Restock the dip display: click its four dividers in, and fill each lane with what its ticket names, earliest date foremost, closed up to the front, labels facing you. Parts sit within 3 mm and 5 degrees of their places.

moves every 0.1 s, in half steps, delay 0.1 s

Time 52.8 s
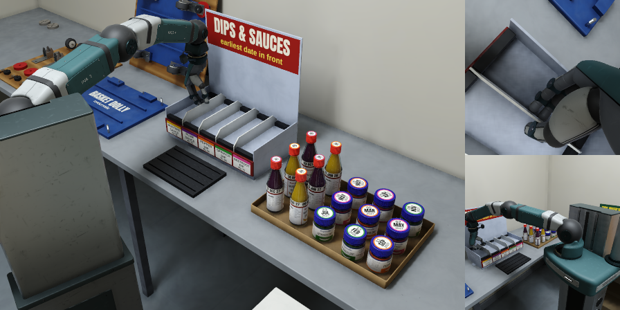C536 R469709624543580458443560556013t515533624i524561626m506560625e421628559

R502466496
R506472494
R511484491500502500500
R513500487500504500500
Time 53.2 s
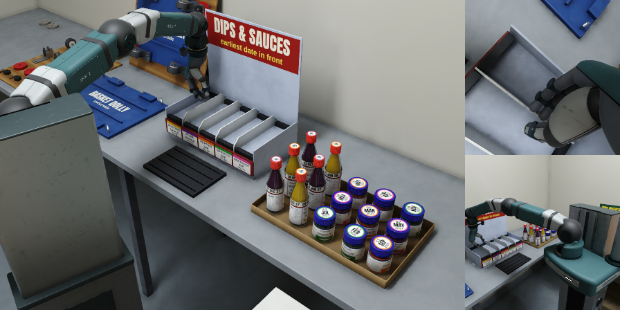C536 R470703624543580458443560556013t515533624i524561626m506560625e421625558

R510512489
R504518495
R500522500
R498524501
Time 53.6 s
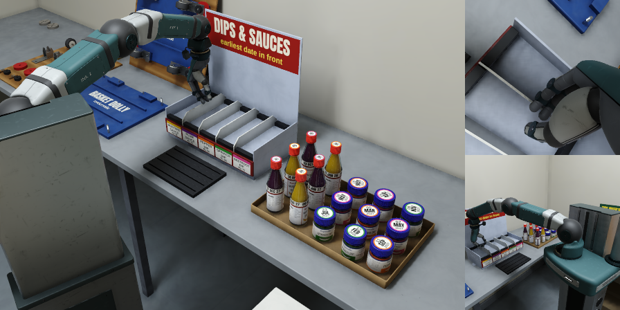C536 R471706622542580457444560557013t515533624i524561626m506560625e422624557

R500526500
R500528500m501505502
R502530499i501508502m501508503
R503530498i501511503m501511505
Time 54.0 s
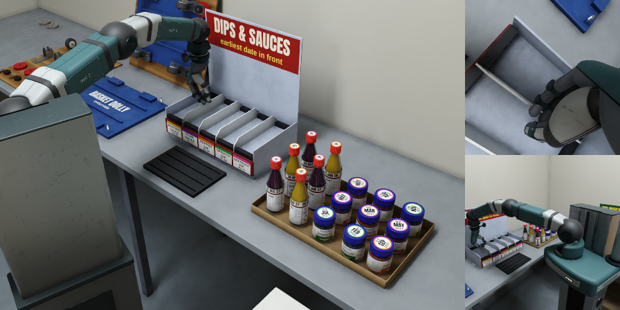C536 R471708622543580458444560558005t515533624i523552623m506553621e422626558

Ri502514504m501514506
Ri502516505m502516507
Ri502518505m502518508
Ri503520506m502520509
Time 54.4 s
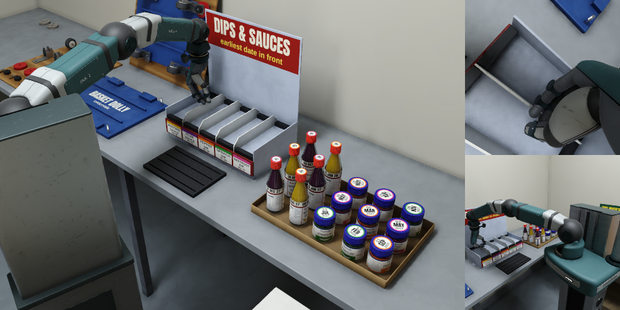C536 R471708622543580458444560558004t515533624i522552622m506552621e422626558

R505522497t500494500i502527505m502527508
R504502495t500483500i502540503m501537506
R505480497t500482500i502542501m501546503
R500464500t500488500i500542497m500543500
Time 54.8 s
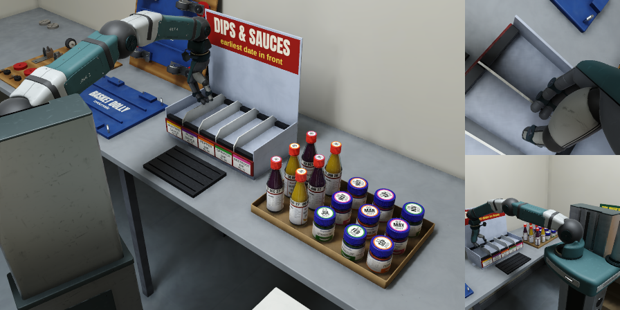C536 R472705621543580458445560558029t515523625i523566625m507566625e422625557

R489448509498502501500i500535495m500536498
R481420507498512501500i500515497m500518497
R484392496500524500500t500499500i501486503m500486501
R466384483500532500500i501478504m500477502
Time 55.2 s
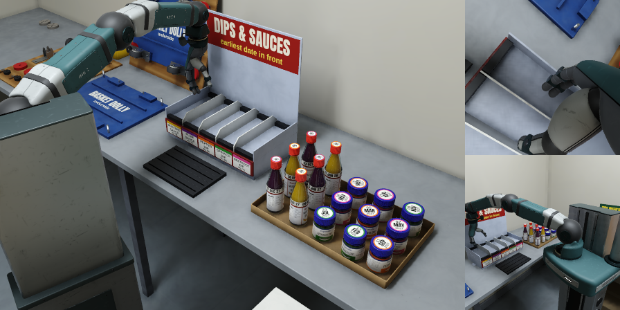C536 R470691622540580455448560560073t515515624i523602622m507604624e421619556

R440394478500536500500i500482502m500480501
R416408474500534500500i500491500m500490500
R403422468500532500500
R394436464498530501500
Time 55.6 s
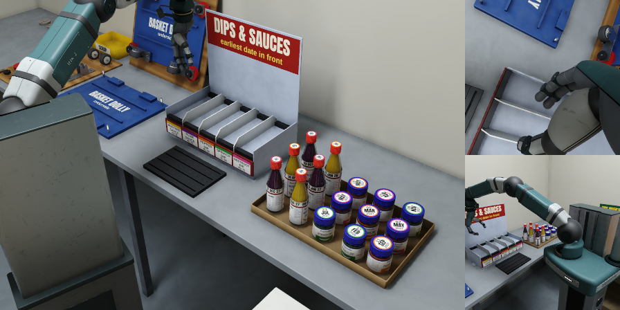C536 R455670617528580447464560572051t515514625i524580625m507581626e414598550

R388448463498528501500
R384456463498526501500
R383462461500524500500
R380470461500524500500
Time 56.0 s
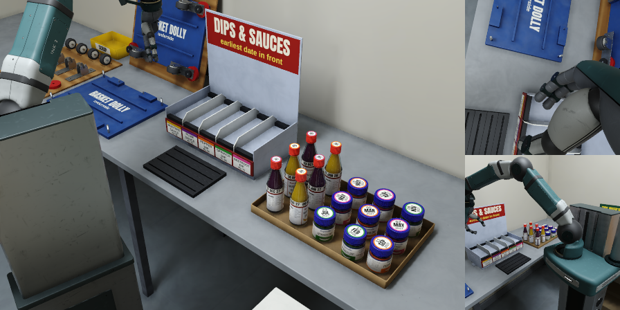C536 R431659608516580442479560577051t515514625i524580625m507580626e401580539

R379474459498524501500
R377480460498520501500
R377484460498518501500
R380486461498518501500
